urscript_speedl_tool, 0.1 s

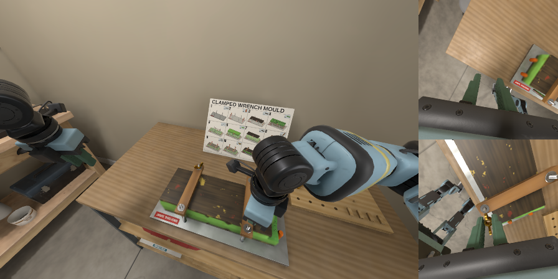R 117 387 151, 0 100 0, 51 0 86, 15. L -366 313 271, 0 98 21, 100 0 0, 30. Base. Head 0 40. Camera 582, 0 64 77, 100 0 0

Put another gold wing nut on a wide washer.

speedl(in_tool([0.000, -0.014, 0.042, 0.00, 0.00, 0.00]), a=5) # right
rq_move(255) # right
speedl(in_tool([0.000, 0.000, 0.000, 0.00, 0.00, 0.00]), a=5) # left
rq_move(186) # left
set_base([0.000, 0.000, 0.00])
set_head([0.00, 0.00])
